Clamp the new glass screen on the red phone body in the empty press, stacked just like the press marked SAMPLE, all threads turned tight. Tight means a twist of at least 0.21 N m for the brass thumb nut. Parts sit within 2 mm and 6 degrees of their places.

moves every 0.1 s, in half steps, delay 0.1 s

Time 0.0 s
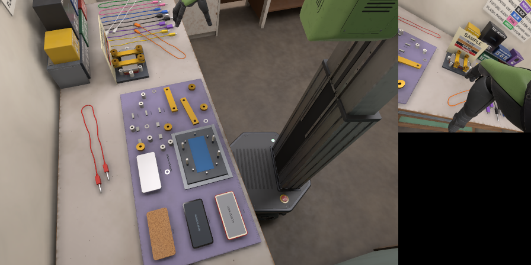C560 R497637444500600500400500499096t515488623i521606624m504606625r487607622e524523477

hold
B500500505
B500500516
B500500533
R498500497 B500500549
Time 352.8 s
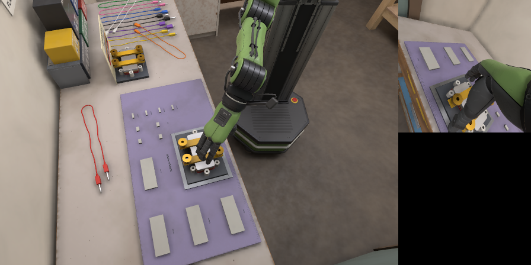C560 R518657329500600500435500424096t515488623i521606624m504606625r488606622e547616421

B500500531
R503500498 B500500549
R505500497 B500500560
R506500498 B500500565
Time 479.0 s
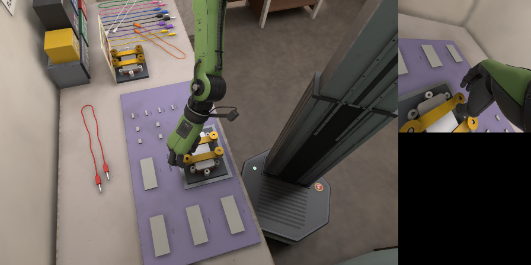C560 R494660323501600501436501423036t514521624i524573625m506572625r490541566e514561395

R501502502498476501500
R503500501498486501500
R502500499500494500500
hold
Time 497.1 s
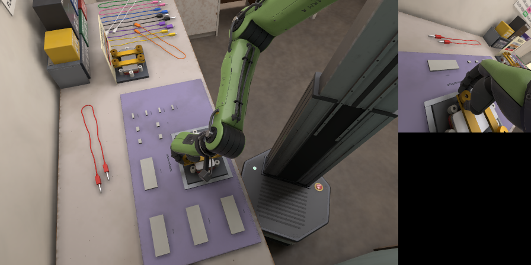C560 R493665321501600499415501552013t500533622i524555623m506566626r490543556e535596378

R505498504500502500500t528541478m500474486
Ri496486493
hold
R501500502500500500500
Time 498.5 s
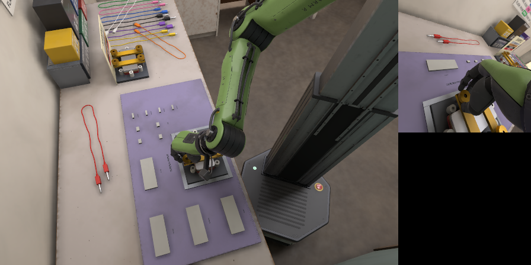C560 R493665322501600499415501553022t505528623i526562625m505567626r490543556e535597378

Rt508493501m501504499r500497506
Rt506497501i498506501r500498506
Rt504501501m501500500r500499505
Rr500500504
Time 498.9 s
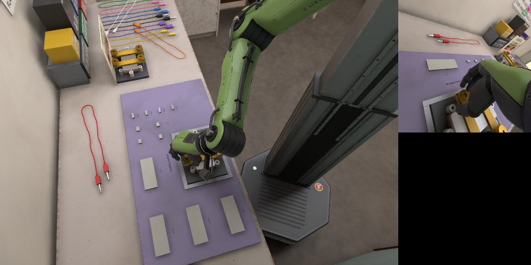C560 R494665322501600499415501553037t513520624i524573625m506572625r490540563e535597378

hold
hold
R500492500501500502500
R502480499
R503466501502498503500
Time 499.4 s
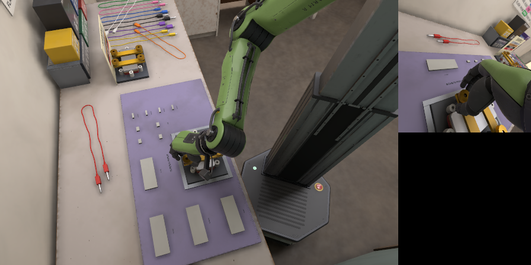C560 R494665322501600499415501552036t514521625i523572626m506573625r490540566e535596378

R503458501503496505500
R501470502
hold
hold
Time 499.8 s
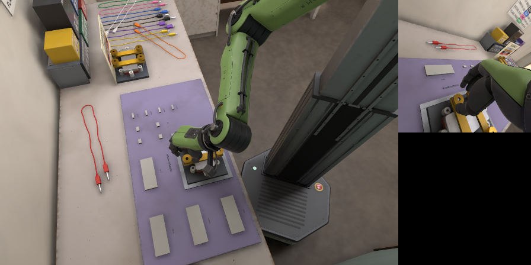C560 R494658322498600501414498551036t514521625i523572626m506573625r490540566e533594380

hold
B497500503
B487500513
B473499526
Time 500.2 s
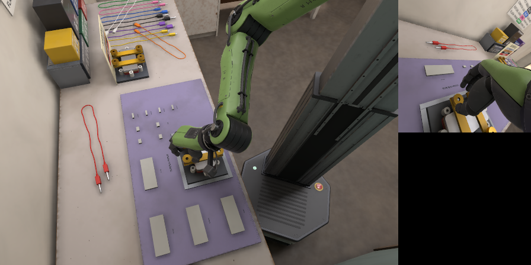C560 R494658322498600501414498550036t514521625i523572626m506573625r490540566e533594380

R502496503 B459499540
R503496505 B448498549
B440497556
B437497561
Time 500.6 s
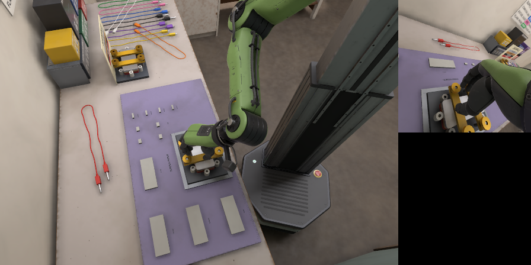C560 R503658324498600501408498540036t514521625i523572626m506573625r490540566e535594385

B437497559
R499500498 B442497555
B449497549
B461498537
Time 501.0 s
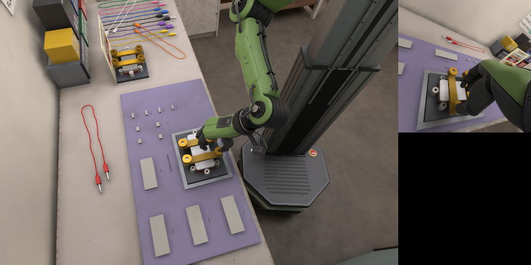C560 R515657329498600500403498524036t514521625i523572626m506573625r490540566e536594395

B474499523
R499502496
R498502497
R499502496
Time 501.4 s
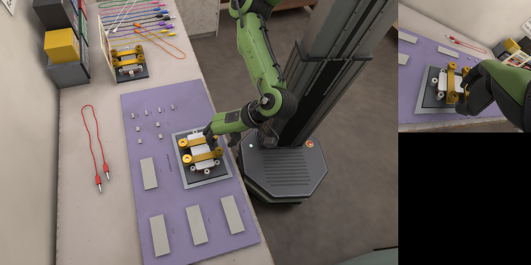C560 R519657332498600500402498518036t514521625i523572626m506573625r490540566e536594399

hold
hold
hold
R500500500500492500500
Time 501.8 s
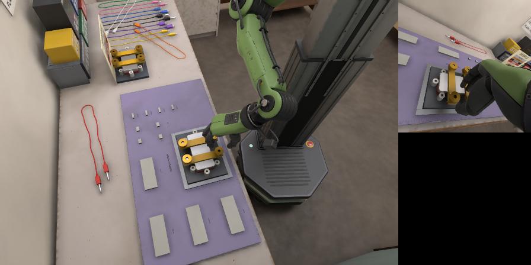C560 R519657332498600500402498518036t514521625i523572626m506573625r490540566e536594399

R501502497500484500500
R499502498499476498500
R500500500499472498500
R500500500500468500500
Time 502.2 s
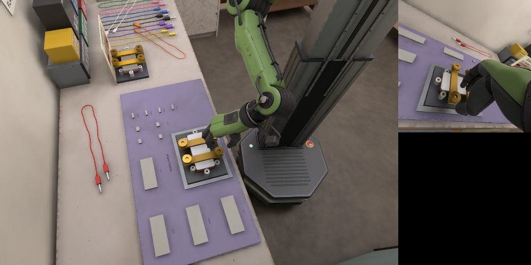C560 R519658331499600500400499506036t514521625i523572626m506573625r490540566e535593401

R502502499502464499500
R501502497500462500500
R501502497500464500500
R499502498500464500500
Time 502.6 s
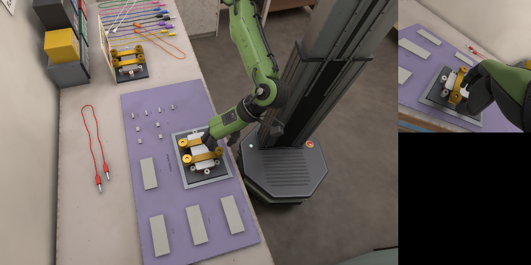C560 R519658331499600500402499480036t514521625i523572626m506573625r490540566e531588405

R502502499499464498500
R500502500499462498500
R500502500500462500500
R499502498500464500500
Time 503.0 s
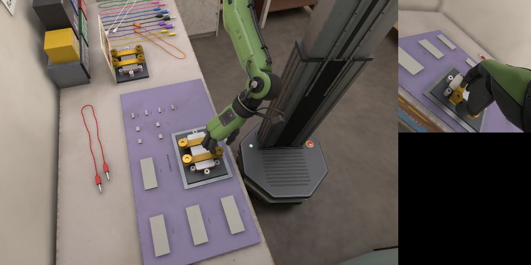C560 R519658331499600500411499455036t514521625i523572626m506573625r490540566e526581408

R501502497500464500500
R501504497500464500500
R501502497500462500500
R499502498500462500500
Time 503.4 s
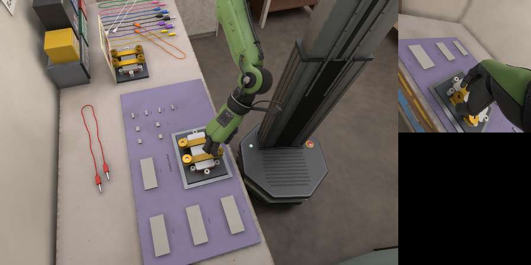C560 R519659330499600500425500434036t514521625i523572626m506573625r490540566e521575410

R500502500500464500500
R500504500500464500500
R501502497499464498500
R499502498499464498500
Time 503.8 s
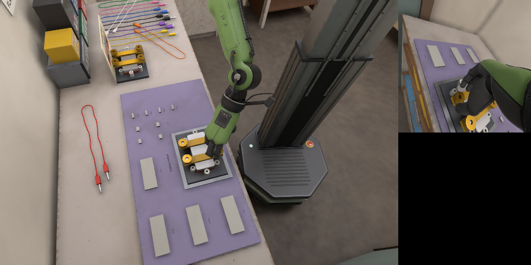C560 R519660330499600500446500416036t514521625i523572626m506573625r490540566e517568409

R499502498498466501500
R500504500498470501500
R502502499498474501500
R500500500
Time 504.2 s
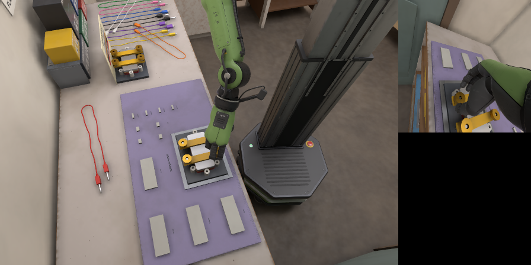C560 R518660329499600499467499406036t514521625i523572626m506573625r490540566e514564408

R500500500500494500500
hold
hold
hold
R500506500
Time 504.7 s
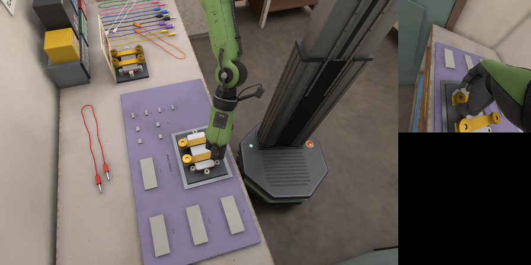C560 R518660330499600499471498404036t514521625i523572626m506573625r490540566e514563407

R500514500498500501500
R498522501497500502500
R500524500
R500516500
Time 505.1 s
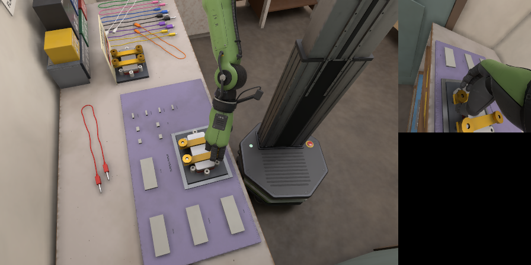C560 R518663330498600497471497404036t514521625i523572626m506573625r490540566e516567409

hold
R502500499500500500500
R502500499
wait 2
Rt501505500i500495500m500496500
Rt501506500m500495500
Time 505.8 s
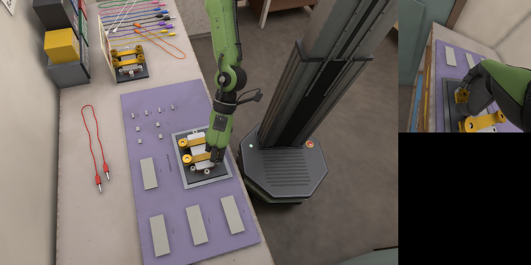C560 R518665330498600496471496404036t514521625i523572626m506573625r490540566e518570410

Rt500506500i500494500m500495500
Rt500506500i500494500m500495500
Rt500505500i500494500m500495500
Rt500500499i500494500m500495500
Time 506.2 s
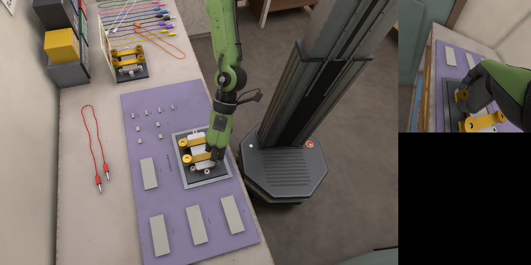C560 R518665330498600496471496404023t515528625i524566626m506567625r490540566e518570410

Rt501509497i499495498m500496498
Rt502526491i498488496m499489495r500500498
Rt505540482i497481492m499483491r500500497
Rt505543478i497479491m499481490
R500500500i497478491m499480490r500500497
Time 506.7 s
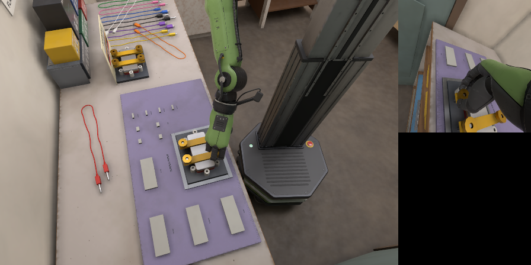C560 R518665330498600496471496404017t516531624i524563625m506564625r490540563e519570410

Rm499479490r500500497
hold
Rm502482491r500501497
hold
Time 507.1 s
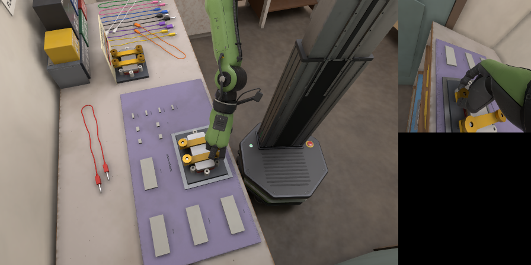C560 R518665330498600497471496404014t516532624i526562625m502561624r490540560e519570410

R501500497500506500500i494477490r500501497
R501500494503532498500
R501500494505562497500
R501498494504578495500r500501499
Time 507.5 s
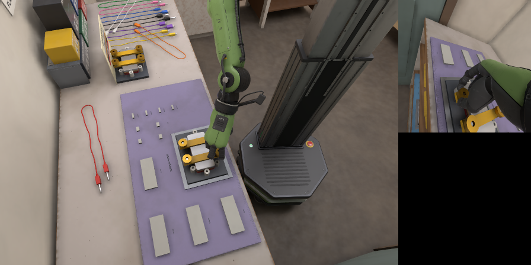C560 R518665330499600498457498410013t514532624i529560625m503561624r490541557e520571411

R499498496504582495500
R499498496503582498500
R499498496503582498500t512540478i491481491m502482491r500501499
R499498496502582499500
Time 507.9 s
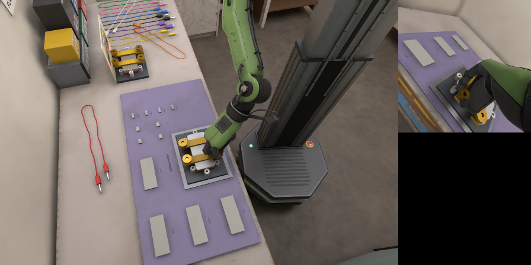C560 R518665329502600501415502447012t509532623i529558624m503562624r490542556e527582409

R499498496502582499500t514541478
R499498496500582500500i491480490
R499498496499578503500
R499498496501552502500t515541478
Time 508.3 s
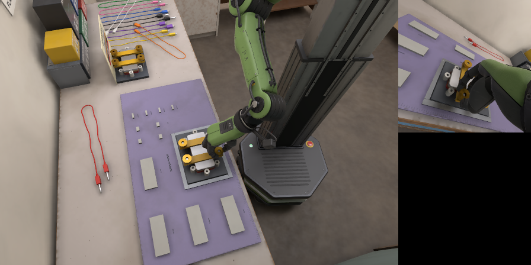C560 R518665329503600500400503502013t509532623i528558624m504563624r490543555e536594401

R499498498t518541478
hold
hold
R500500500t519541477i492479489
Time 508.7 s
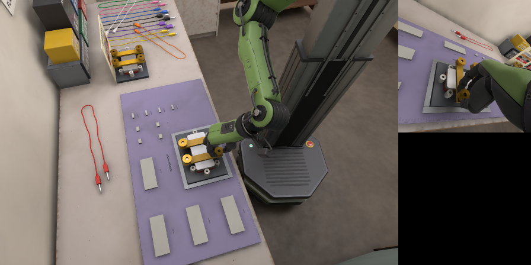C560 R518665329502600500401502517013t508532623i527558624m504563624r490543555e539597397

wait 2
Rt519542476i491479489
Rt518540479m501482491
Rt509519494i495491497m501492497
Rt500499500i500501500m499500500
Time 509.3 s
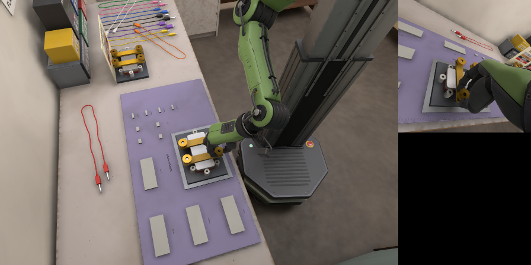C560 R518665329502600500401502517013t510532624i528558624m506563624r490543555e539597397

Rt500498500i500502500m499501500
Rt501498500i501503500m499503500
Rt501497500i501503500m500504500
Rt503491500i500510500m500510500r500499503
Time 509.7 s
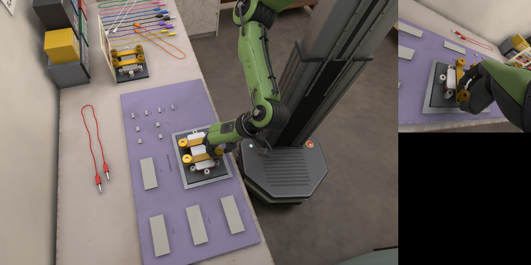C560 R518665329502600500402502517019t509528624i529560624m505566625r490543555e539597397

Rt505490500i498514500r500499505
Rt505494500i495514500m501504500r500499506
Rt503499501i495510501m501499501r500499505
Ri495505501r500499505
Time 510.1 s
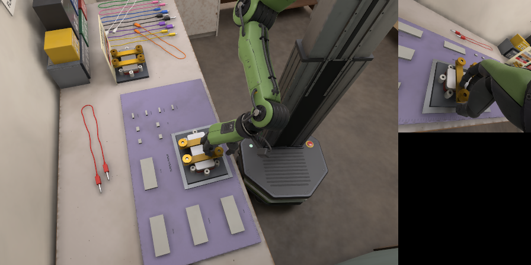C560 R518665329502600500402502518039t514520624i526575624m505574625r490542561e539597397

Ri495502501r500499504
Rt501501500r500499503
Ri498499501
Ri499498500
Ri500497500m501500500
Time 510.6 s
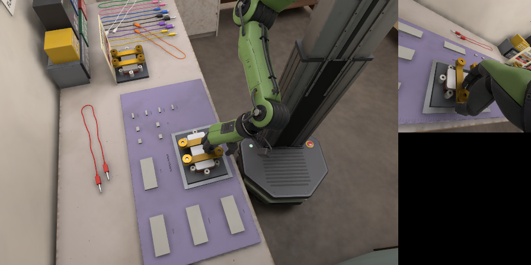C560 R518665329502600500402502517038t515521625i520577626m506572626r490540566e539597396

R501500502500486500500
R501498504499468498500i501497500
R499496503499454498500i501497500
R501494502500450500500i503498500
